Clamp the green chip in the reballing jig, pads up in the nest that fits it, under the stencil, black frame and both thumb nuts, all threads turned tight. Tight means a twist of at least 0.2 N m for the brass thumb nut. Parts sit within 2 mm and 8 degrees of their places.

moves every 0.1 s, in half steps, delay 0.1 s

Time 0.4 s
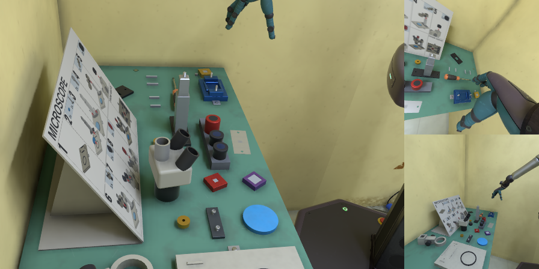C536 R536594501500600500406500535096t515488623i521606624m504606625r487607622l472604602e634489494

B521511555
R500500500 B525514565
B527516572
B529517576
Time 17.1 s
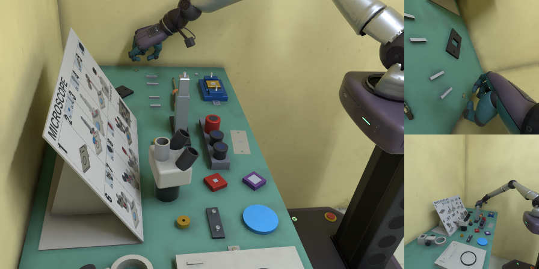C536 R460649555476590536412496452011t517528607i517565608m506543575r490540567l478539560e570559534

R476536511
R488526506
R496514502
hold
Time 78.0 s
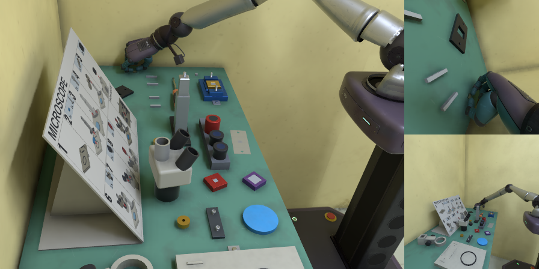C536 R455658554474588540411495455002t517534606i518557608m506545563r490543556l478542551e565567532

R503504497
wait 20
R504504495500502500500
hold
hold
hold
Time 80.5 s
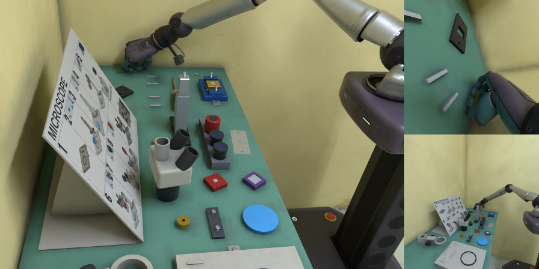C536 R455658554475588541411495455002t517534606i518557608m506545563r490543556l478542551e565566531

hold
hold
hold
hold
R501504496
hold
hold
hold
hold
hold
hold
hold
hold
R504504495
hold
hold
hold
hold
hold
hold
hold
hold
hold
hold
hold
Rt502505498
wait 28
R502504494
hold
hold
hold
hold
hold
hold
hold
hold
hold
hold
hold
hold
hold
Rt503506497i501496498
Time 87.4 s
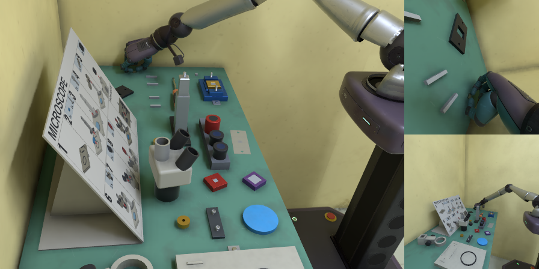C536 R455658554475588541411495455002t517534606i518557608m506545563r490543556l478542551e565566531

hold
hold
hold
hold
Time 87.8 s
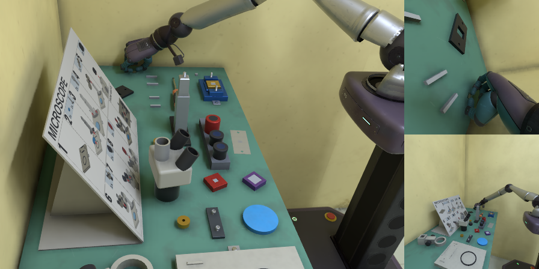C536 R455658554475588541411495455002t518534606i519558608m506545563r490543556l478542551e565566531

hold
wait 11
R504504495500502500500
hold
hold
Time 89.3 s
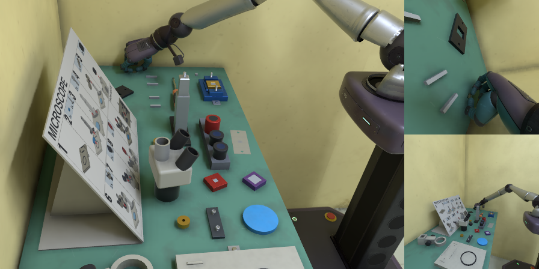C536 R455658554475588541410495456002t518534606i519558608m506545563r490543556l478542551e564566531

hold
hold
hold
Rt501505498i501495498
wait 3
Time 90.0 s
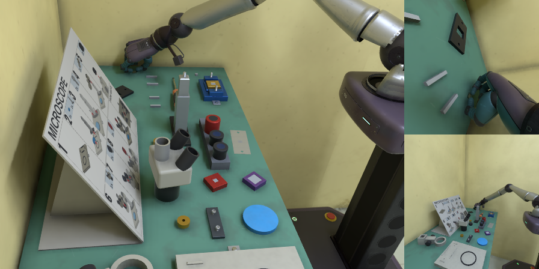C536 R455658553475588541410495456002t518534606i519558608m506545563r490543556l478542551e564566531

hold
hold
hold
hold
hold
hold
hold
hold
hold
R502506494
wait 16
Rt500505498i501494497
hold
hold
hold
hold
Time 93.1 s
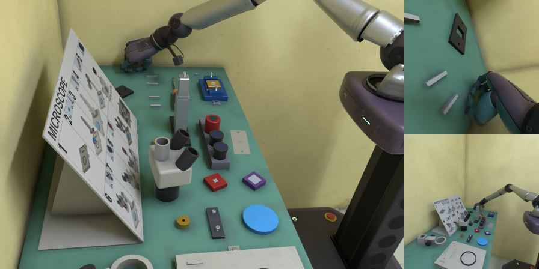C536 R455658553475588541410495456002t518534606i519558608m506545563r490543556l478542551e564566531

hold
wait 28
R504504495500502497500
hold
hold
